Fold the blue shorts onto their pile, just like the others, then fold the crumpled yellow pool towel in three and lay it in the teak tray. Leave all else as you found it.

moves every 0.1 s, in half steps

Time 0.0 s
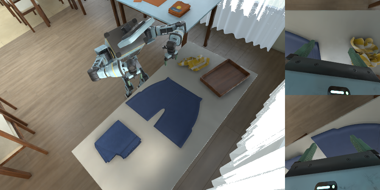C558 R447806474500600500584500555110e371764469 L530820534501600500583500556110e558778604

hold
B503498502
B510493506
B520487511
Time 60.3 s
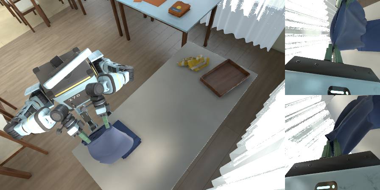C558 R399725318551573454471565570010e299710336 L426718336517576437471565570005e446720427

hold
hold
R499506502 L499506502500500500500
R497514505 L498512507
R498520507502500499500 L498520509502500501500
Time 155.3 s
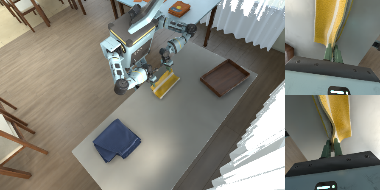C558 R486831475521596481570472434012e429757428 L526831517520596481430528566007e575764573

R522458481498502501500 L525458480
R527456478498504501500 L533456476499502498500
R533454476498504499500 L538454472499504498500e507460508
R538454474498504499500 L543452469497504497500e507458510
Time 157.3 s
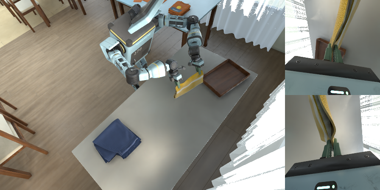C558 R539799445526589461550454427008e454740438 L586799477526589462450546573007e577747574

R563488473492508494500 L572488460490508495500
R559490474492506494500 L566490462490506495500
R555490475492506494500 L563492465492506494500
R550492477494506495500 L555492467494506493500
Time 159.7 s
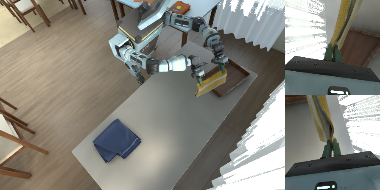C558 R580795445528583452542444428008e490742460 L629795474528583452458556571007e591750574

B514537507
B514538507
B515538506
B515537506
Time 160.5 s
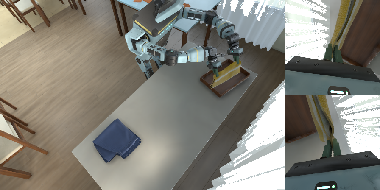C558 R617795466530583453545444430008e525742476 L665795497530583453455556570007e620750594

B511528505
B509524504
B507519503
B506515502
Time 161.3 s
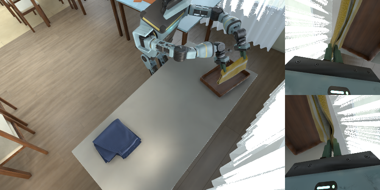C558 R632795475531583453546444431008e540742484 L680795507531583454454556569007e633750603

hold
hold
hold
hold
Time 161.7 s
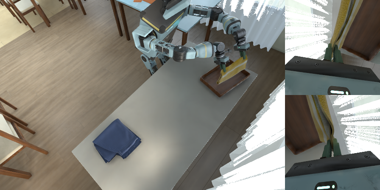C558 R631795474531583454546444431008e539742484 L679795506531583454454556569007e633750603

hold
hold
R503506497498500499500 L503506495497500497500
R508514491494500495500 L508514491494500495500
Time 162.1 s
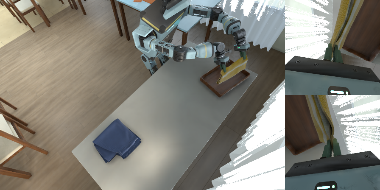C558 R632796474532582453545443431008e540742484 L680796506532582453455557569007e633750603

R513520486492500494500 L513522486492500494500
R516522483490500495500 L516522483490500493500
R516526483490500493500 L515524481488500493500
R515528481490500493500 L516528483488500493500
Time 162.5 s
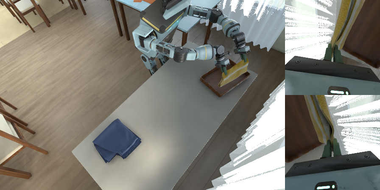C558 R635800471535578448543437435008e541746485 L683800503535578448457563565007e633754602

R516528483490500493500 L516528483490500493500
R514528485490500495500 L514528483491500492500
R509528489493500496500 L511526488492500494500
R506524492494500495500 L508524493
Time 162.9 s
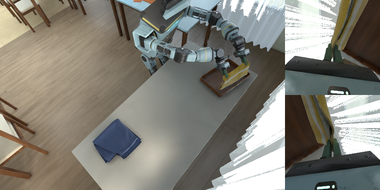C558 R638807467538573443540431440008e543750487 L686807499538573443460569561007e631759600

R503522497 L503520497498498499500
R500520500 L499520498498498499500
R500518500 L498522501
R498518501 L500518500
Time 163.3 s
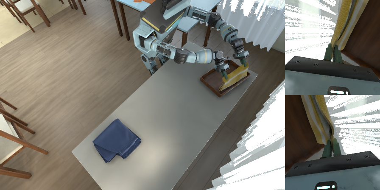C558 R638811467539572442540431440008e543753488 L686811499539572442460569560007e630761599

R498518501 L501514502
R499516502 L499514502
R496510507501500502500 L496512507500500500500
R489506514502500501500 L491508513502500501500
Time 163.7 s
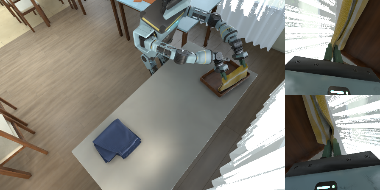C558 R638814468538572442540431440008e543755488 L685814500539572442460569560007e630763600

R485506521505500503500 L486506523505500503500
R481506526507500504500 L481506528507500504500
R478506531508500506500 L480508533508500506500
R478508531508500506500 L480508531508500506500
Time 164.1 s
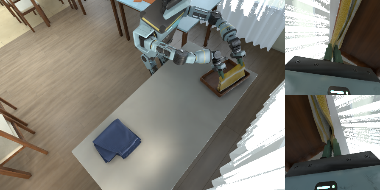C558 R633816474536577447542436436007e541754486 L681816506536577447457564564007e633762605

R480514531506500507500 L480512531506500505500
R480518531506500505500 L480518531506500505500
R478524531507500504500 L480526531507500504500
R477528530508500506500 L479528529507500504500
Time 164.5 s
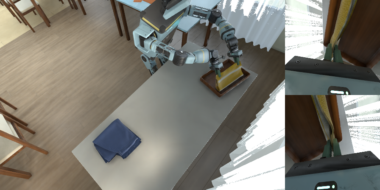C558 R629820481533580451545440433007e540755485 L677820513534580450456560567007e635762611

R479532529508500506500 L480532531507500504500
R481534528506502505500 L481534528506500505500
R482532524506502505500 L484532525506500505500
R484532523507500504500 L486532523507500504500
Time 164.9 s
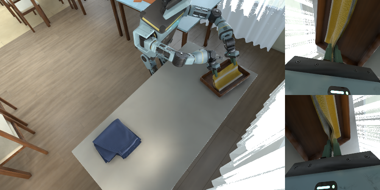C558 R625827487530583454546445430007e540758485 L673827519531583454454556569007e636764616

R485534519507500504500 L485534521507500504500
R487536518506500505500 L487536518507500504500
R490532517506500505500 L490534517506500505500
R492532515506500505500 L492532515506500505500
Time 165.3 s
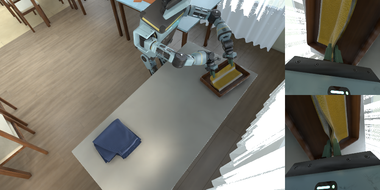C558 R623834491528586458548449428007e540762486 L670835522529586457452551571007e635767617

R493530510505500503500 L493530510506500505500
R494530508505500503500 L493528506505500503500
R495528506 L496526507505500503500
R495524506502500501500 L496526507
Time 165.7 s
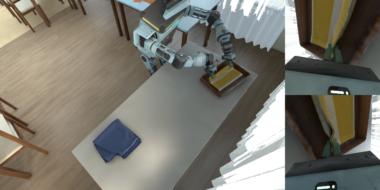C558 R621840492527588460548452427007e540765487 L669840524527588460451548573007e635769617

R495520506502500501500 L497522505502500501500
R497516503 L499516502502500501500
R498510501 L500508500
hold
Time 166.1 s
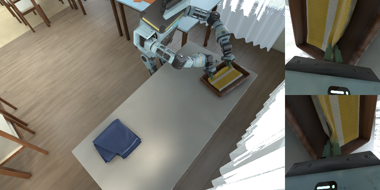C558 R621844493526588461549453426007e540767487 L669844525526588461451547573007e634771616

hold
R500500500501500502500
hold
hold
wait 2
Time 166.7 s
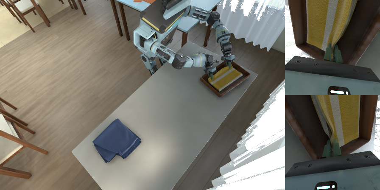C558 R621844493526588461549453426007e540767488 L669844525526588461451547573007e634771616

R501500502505500503500 L499500502505500503500
R499498502510500505500 L499500502510500507500
R497498503513500509500 L497500503513500509500
R497500503513500509507 L497500505513500509500
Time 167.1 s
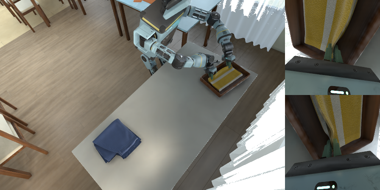C558 R620843493522592467551460423007e540767487 L668844525522592467449540576007e634770614

R497502505510500507500 L497500505510500507500
R497500505508500506510 L497498505508500506508
R497500503506500505507 L497498505507500504500
R497498503505500503508 L497498503506500505516
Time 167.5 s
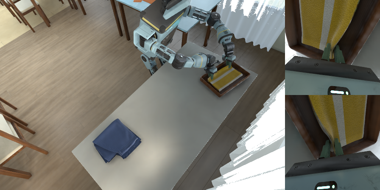C558 R620843494519594472552466422015e540768488 L668843526519594472448534578015e633770611

R497498503505500503500 L497498503505500503500
R497498503505500503507 L497498505505500503506
R497496505503500503500 L497498503
R497496505503500503500 L497496503502500501500
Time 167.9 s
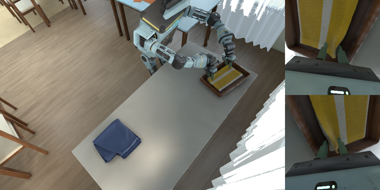C558 R619843495517595475553470420032e540768487 L667843527517595475447530579031e633769610

R499492504 L499492502502500501500
R498488501502500501503 L499490502502500501503
R498484501 L499484502502500501500
R499480502 L499480502
